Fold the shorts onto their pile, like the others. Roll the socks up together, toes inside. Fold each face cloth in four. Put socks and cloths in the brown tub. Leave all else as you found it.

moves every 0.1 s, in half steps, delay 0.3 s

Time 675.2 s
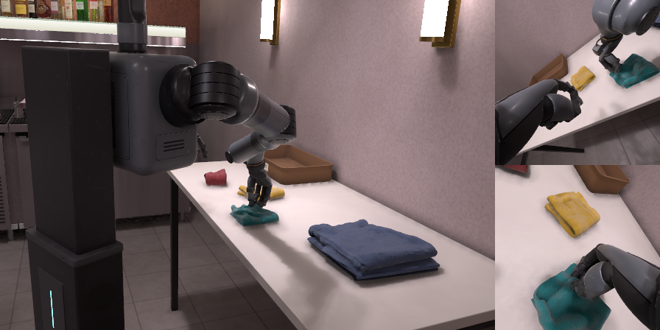C514 R508629625481595476560531574001t517540622i524557624m506557623r487553621e518543533 L449593637501600501415501448000t535422594i530390621m506460565r487462559e347557587

L523546497504530489500
L524544495504530489500
L525538496504530489500
L527538495504530489500
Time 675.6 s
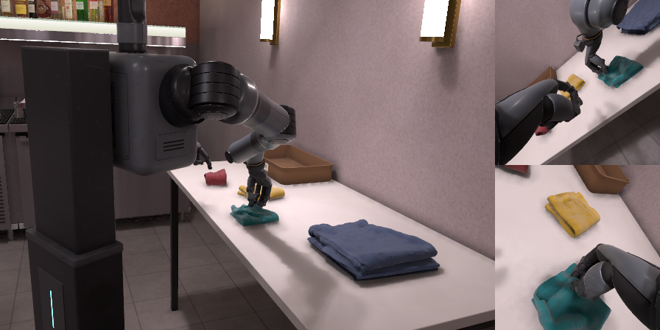C514 R508629625481595476560531574001t517540622i524557624m506557623r487553621e518543533 L454604637509600502406510468000t535422595i530390621m506460565r487463559e348558586

L529534495502528490500
L531532495501526493500
L533530495500522496500
L535528494501520497500
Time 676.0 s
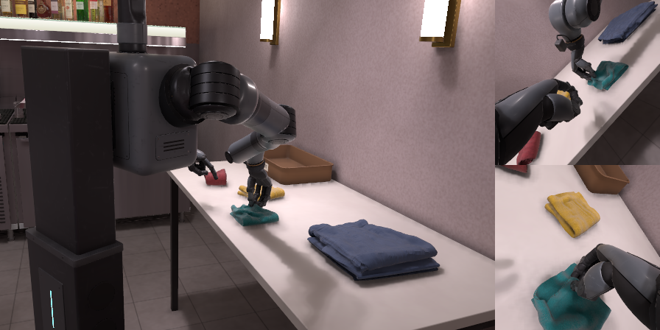C514 R508629625481595476560530574001t517540622i524557624m506557623r487553621e518543533 L459612637517599502402517487000t535422595i530390621m506460565r487463559e352560589

L538526492501520497500
L542524490499520498500
L544522489499520498500
L546520490501520497500
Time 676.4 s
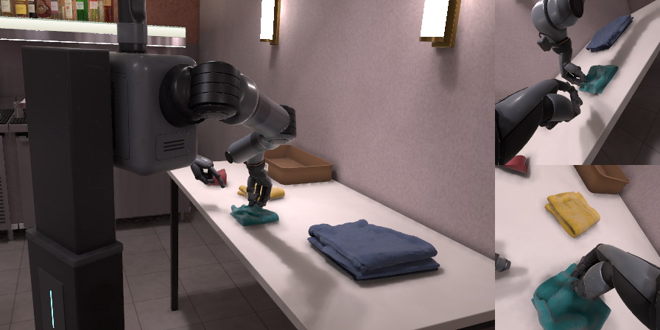C514 R508629625481595476560531574001t517540622i524557624m506557623r487553621e518543533 L467620635522598499403522507000t535422595i530390621m506460565r487463559e360563593

L544518489501518497500
L528510493499512498500
hold
hold
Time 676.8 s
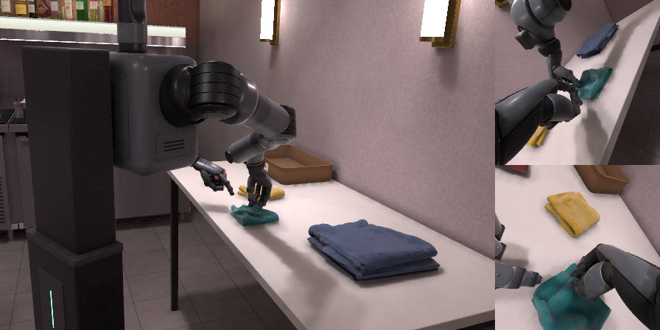C514 R508629625481595476560531574001t517540622i524557624m506557623r487553621e518543533 L477625633523597495405523522000t535422595i530390621m506460565r487463559e370567596

hold
hold
R502500499 L502510499
L503520496
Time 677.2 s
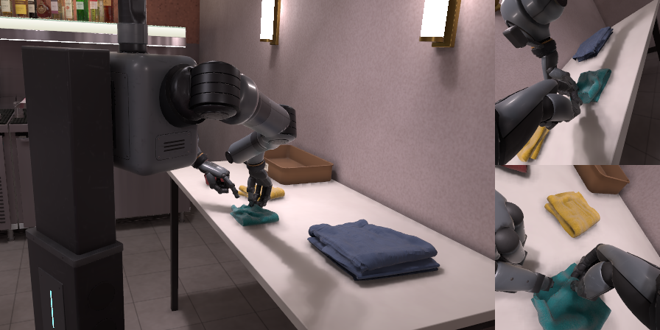C514 R508629625481595476560531574001t517540622i524557624m506557623r487553621e518543533 L480627632523597494407524527000t535422595i530390621m506460565r487463559e375568597

L504524496
L504524498
L504524498
L504524498
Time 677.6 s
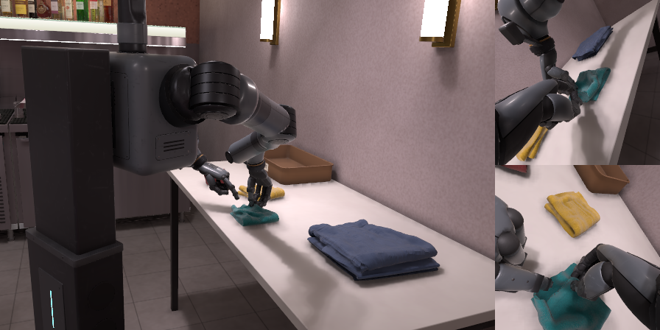C514 R508629625481595476560531574001t517540622i524557624m506557623r487553621e519543533 L480629632523597494407524527000t535422595i530390621m506460565r487463559e375569596

L505524497
L504522498
L501514497
hold
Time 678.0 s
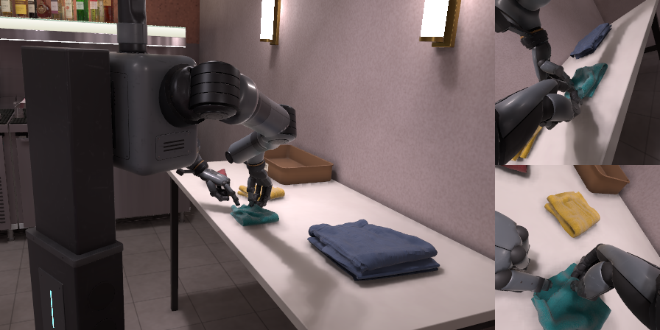C514 R508629625481595476560531574001t517540622i524557624m506557623r487553621e519543533 L481634631523597494407524527000t535422595i530390621m506460565r487463559e377571595

hold
hold
L500502500
L502504499
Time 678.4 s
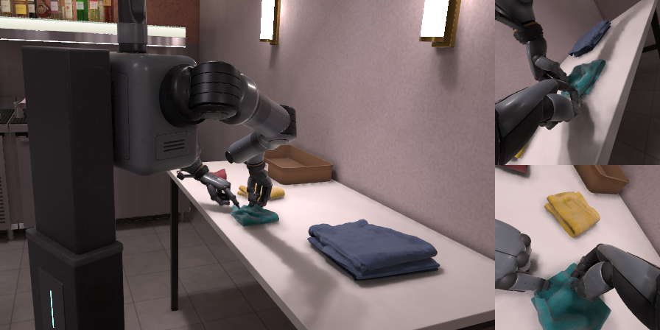C514 R508629625481595476560531574001t517540622i524557624m506557623r487553621e519543533 L482637631523597494407524527000t535422595i530390620m506460565r487463559e379572595

L504506498
L504506500
L503504501
L502504499i500501500
L502506499
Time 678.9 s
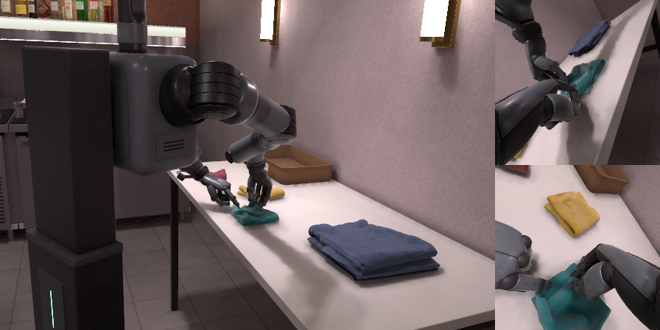C514 R508629625481595476560531574001t517540622i524557624m506557623r487553621e519543533 L482638631523597494407524527000t535422595i530390620m506460565r487463559e379572595

hold
L500504500i500501501
L502504499
L502506499i500502501
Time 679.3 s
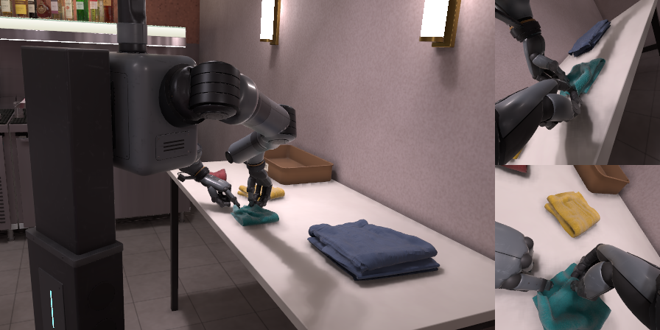C514 R508629625481595476560531574001t517540622i524557624m506557623r487553621e519543533 L482639631524597494407524527000t535422595i530389620m506460565r487463559e380573595

hold
L502506499i500503501
Li500504501
hold
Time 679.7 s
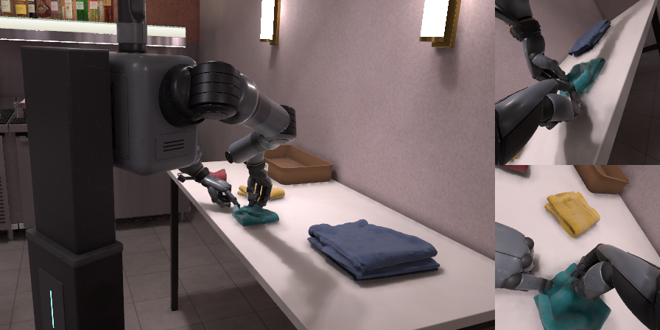C514 R508629625481595476560531574001t517540622i524557624m506557623r487553621e519543533 L483639631524597494407525527000t535422595i530388620m506460565r487463559e380573595

Li500504502
hold
Li500504502
Li500505502
Rt502511496i499492497m500497499
Rt501508497i499493498m500498499 L502508499
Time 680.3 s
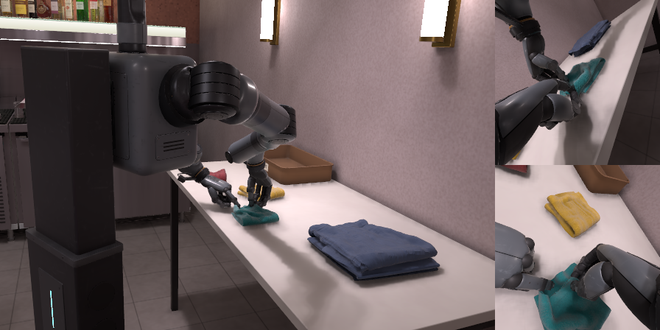C514 R508629624481595476560530574001t517540622i524557624m506557623r487553621e519543533 L483639631524597493407525527000t535422595i530389620m506460565r487463559e380573594

R502500504t501506498i500495499m500499500
R505500506500502500500t501505499
R508500507t501505499i500496499r500499500 Li500505501
R508502507t501505499
R508502507500502500500t501504499 L500510500
R509502509
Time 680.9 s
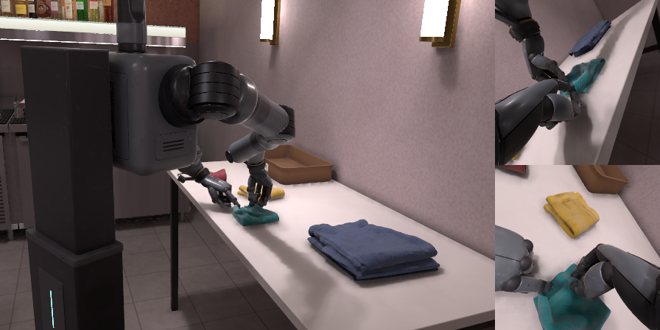C514 R509629625481595476561530574002t517539623i524557625m506557624r487553621e518543533 L483639631525597493407526527000t535422595i530389621m506460565r487463559e381573594

R509500509500502500500r500499500
R509500509 Li499505502
R509502509500502500500m500499500
R509502509t501503499 Li499506503
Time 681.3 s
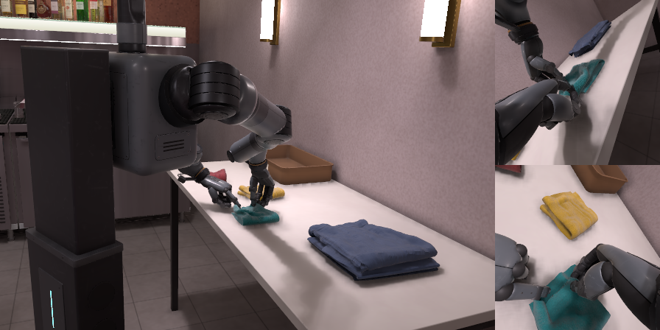C514 R511629627480595477561531573002t517539623i524557625m506557624r487552621e516544534 L483639631525597493407526527000t535422595i530389620m506460565r487463559e381573594

hold
R505500502 L500510500
Ri500497499
hold
